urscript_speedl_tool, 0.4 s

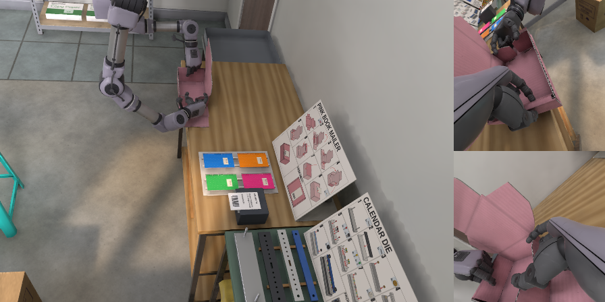R 18 1176 1408, -13 13 98, 99 7 12, 45, tips 20 6 124, 24 88 126, 5 44 73, -11 40 65, -27 38 58. L -32 1192 1604, -7 98 19, -31 -20 93, 6, tips 14 -32 123, 22 -61 124, 5 -45 65, -12 -42 57, -28 -40 52. Base. Camera 2039, 10 73 67, 99 -14 0

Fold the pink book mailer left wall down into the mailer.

speedl(in_tool([0.000, 0.000, 0.000, 0.00, 0.00, 0.00]), a=5) # right
rq_move(129) # right
set_thumb([0.000, 0.000, 0.000]) # right
set_index([0.000, 0.000, 0.000]) # right
set_middle([0.000, 0.000, 0.000]) # right
set_ring([0.000, 0.000, 0.000]) # right
set_little([0.000, 0.000, 0.000]) # right
speedl(in_tool([-0.001, 0.004, -0.003, 0.30, -0.01, -0.01]), a=5) # left
rq_move(255) # left
set_thumb([0.000, -0.003, -0.002]) # left
set_index([-0.001, 0.006, -0.005]) # left
set_middle([0.000, 0.000, 0.000]) # left
set_ring([0.000, 0.000, 0.000]) # left
set_little([0.000, -0.001, -0.002]) # left
set_base([0.000, 0.000, 0.000])
